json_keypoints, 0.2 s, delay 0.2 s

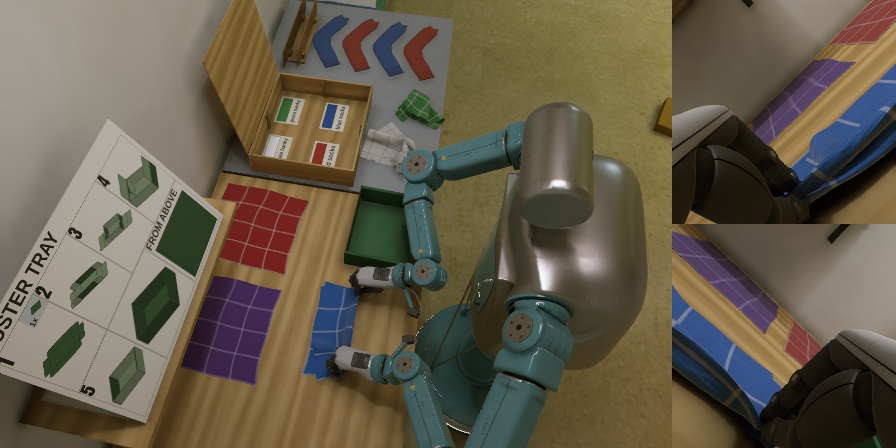R 440 79 28, 34 0 -94, 94 0 34, 0, tips 13 38 124, 21 47 125, 5 48 125. L 441 283 29, 34 0 -94, -94 1 -34, 0, tips 14 -36 124, 21 -48 125, 3 -48 125. Base. Camera 358 618 1256, 13 -50 -85, -97 -25 0
{"right": {"points": [399.2, 79.1, 141.2, 430.2, 78.9, 24.9, 449.0, 78.9, 31.6], "thumb": [13.3, 38.3, 123.5], "index": [21.3, 47.0, 124.5], "middle": [5.3, 48.3, 125.2]}, "left": {"points": [400.6, 283.0, 141.5, 432.0, 283.1, 25.3, 450.8, 283.0, 32.1], "thumb": [14.3, -35.6, 124.5], "index": [20.8, -47.8, 124.8], "middle": [2.8, -47.8, 124.6]}, "base": [0.0, 0.0, 0.000]}

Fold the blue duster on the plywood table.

{"right": {"points": [384.4, 78.7, 137.1, 415.5, 78.6, 20.7, 434.3, 78.5, 27.5], "thumb": [18.2, 64.2, 111.8], "index": [18.2, 28.7, 114.7], "middle": [5.3, 39.8, 119.9]}, "left": {"points": [384.8, 282.9, 137.5, 416.4, 283.0, 21.2, 435.2, 282.8, 28.1], "thumb": [18.1, -65.9, 110.9], "index": [18.7, -28.2, 114.7], "middle": [5.0, -40.0, 120.4]}, "base": [-0.2, 0.0, 0.000]}
